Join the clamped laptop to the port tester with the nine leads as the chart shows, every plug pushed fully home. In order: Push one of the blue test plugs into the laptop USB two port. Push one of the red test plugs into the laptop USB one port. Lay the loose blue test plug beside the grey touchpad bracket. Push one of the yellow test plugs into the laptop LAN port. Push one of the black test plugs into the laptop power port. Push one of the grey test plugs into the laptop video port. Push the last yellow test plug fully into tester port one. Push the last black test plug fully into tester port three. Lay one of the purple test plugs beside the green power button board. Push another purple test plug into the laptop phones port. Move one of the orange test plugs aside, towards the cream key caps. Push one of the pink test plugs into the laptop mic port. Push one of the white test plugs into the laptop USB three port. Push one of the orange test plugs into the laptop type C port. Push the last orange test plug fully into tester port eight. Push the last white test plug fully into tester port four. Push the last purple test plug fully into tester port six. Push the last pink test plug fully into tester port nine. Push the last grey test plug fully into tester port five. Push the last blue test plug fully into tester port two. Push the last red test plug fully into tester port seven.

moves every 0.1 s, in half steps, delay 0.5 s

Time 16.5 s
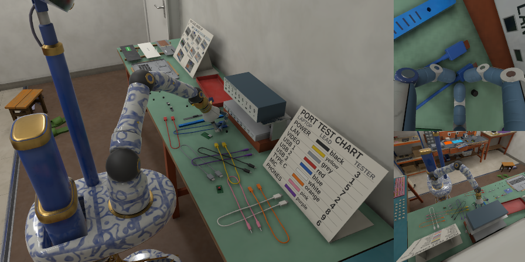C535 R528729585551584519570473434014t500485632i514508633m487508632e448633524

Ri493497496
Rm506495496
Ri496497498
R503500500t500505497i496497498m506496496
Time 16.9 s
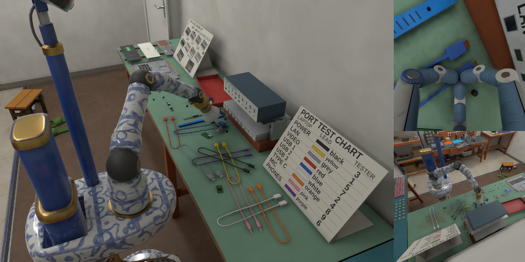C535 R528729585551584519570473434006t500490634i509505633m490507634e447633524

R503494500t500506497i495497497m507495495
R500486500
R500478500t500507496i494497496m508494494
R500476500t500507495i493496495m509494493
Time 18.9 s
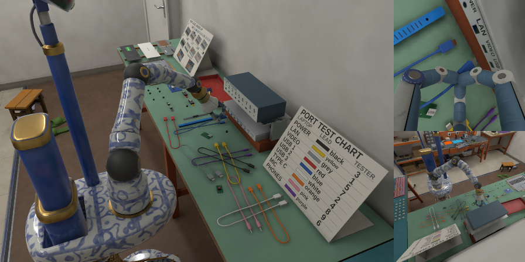C535 R526715584551584519570473434000t500491633i505503631m492506633e443623518

R571522484497504495500i482489483
R562520498498502496500t500515488i484490485m519488482
R537510501500502497500t500517486i482489482m521487479
R517502501t500518485i481488480m522486477
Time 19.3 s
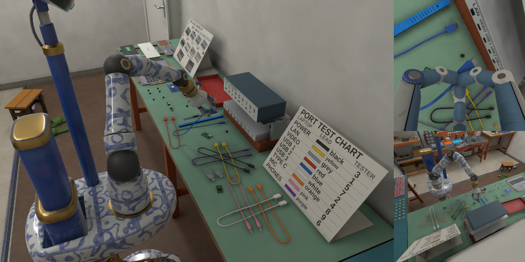C535 R513700572554582519568471433000t500491633i505503631m492506634e429610507

Rt500515488i484490485m519488482
hold
R500500500
R506510502
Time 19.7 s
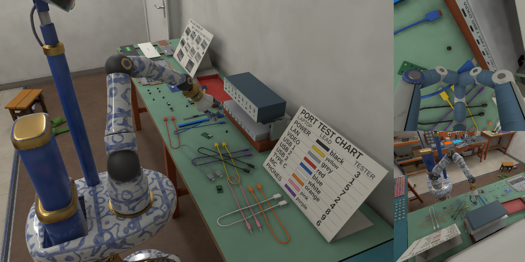C535 R523702567558580516565467432000t500491633i505503631m492506634e433612509

R515524507500498497500
R526540513
R535550517498498496500
R539546518t500516487i483490483m520487480
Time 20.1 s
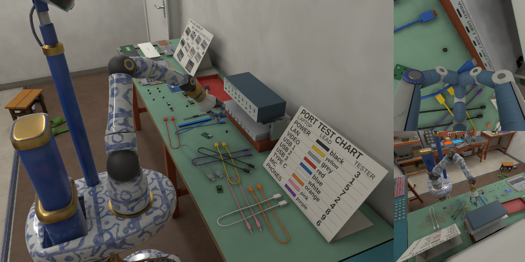C535 R525702567558580516565467431000t500492633i505503631m492506634e434613510

R536532516t500518485i481489481m522486477
R525514510500498500500t500519483i479487478m524485474
R512504504t500520482i478487476m525485472
Rt500517486i482489482m521487479
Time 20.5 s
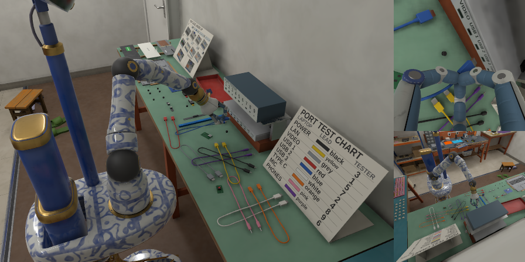C535 R529708569559579516565465432000t500492633i505503631m492506634e436616513

Rt500515488i484490485m519488482
hold
hold
R501500498501500498500
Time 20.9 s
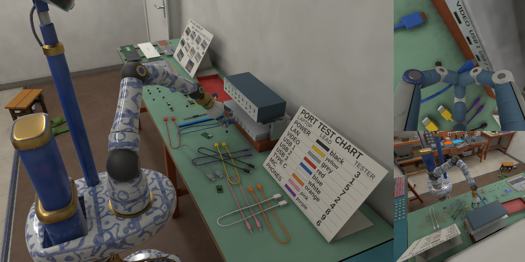C535 R535714571560579516565464433000t500492633i505503631m492506634e442623519

R506500499502500497500
R507500501
R507500501
R508502499
R510504497
R510502500
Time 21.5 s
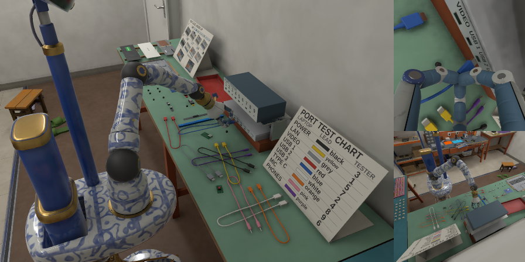C535 R535714572560578516565464433000t500492633i505503631m492506634e443623519

R510500503
R512498504t500517486i482489482m521487479
R513498505t500519484i480488479m523486475
R515498507t500520482i478487476m525485472
